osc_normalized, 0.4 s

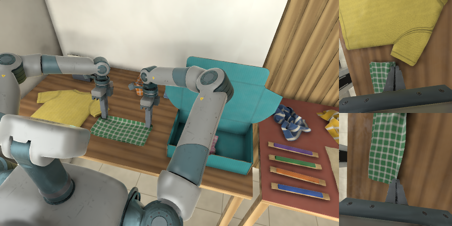R 580 -37 21, -23 0 -97, 97 0 -23, 2. L 581 192 21, -22 0 -98, 98 0 -22, 2. Base. Camera -126 -287 840, 70 15 -70, 24 -97 3

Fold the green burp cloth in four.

[0.002, 0.000, -0.002, 0.000, 0.000, 0.000, 1.00, 0.006, -0.001, -0.001, 0.001, 0.006, 0.001, 1.00, 0.000, 0.000, 0.000]
